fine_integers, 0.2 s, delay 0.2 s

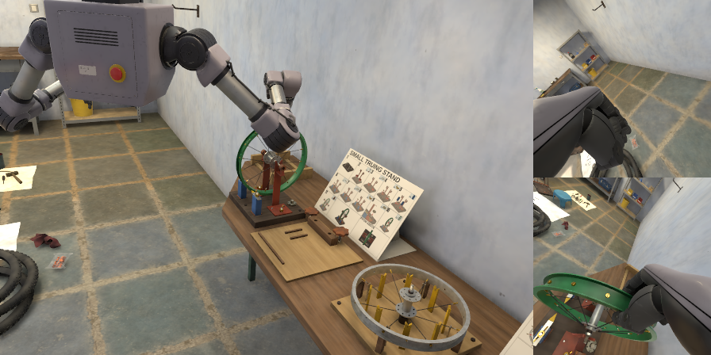R 456 -396 358, -11 -8 -99, 85 51 -13, 8, tips 15 34 124, 21 59 126, 5 54 124, -11 41 61, -27 39 55. L 439 420 361, 0 0 -100, -93 -37 0, 0, tips 21 -44 81, 20 -47 125, 5 -44 74, -11 -40 66, -27 -38 60. Base. Camera -1077 -650 871, 89 16 -42, 21 -98 6
45566,-39572,35755,-15191,-26805,1860,765,1503,3398,12437,2147,5884,12578,500,5444,12430,-1147,4079,6109,-2731,3851,5533,43946,42007,36147,-26011,17594,-59,0,2084,-4389,8059,2041,-4728,12458,500,-4386,7411,-1128,-3988,6612,-2706,-3773,6000,0,0,0

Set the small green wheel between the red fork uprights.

45645,-39650,35228,-15192,-26807,1842,0,1566,3852,12333,2145,5568,12491,500,5292,12379,-1144,4099,5947,-2731,3852,5361,43974,41983,36152,-26011,17594,-64,0,2081,-4398,8065,2014,-4789,12505,500,-4339,7454,-1112,-3990,6603,-2681,-3703,6038,20,11,0
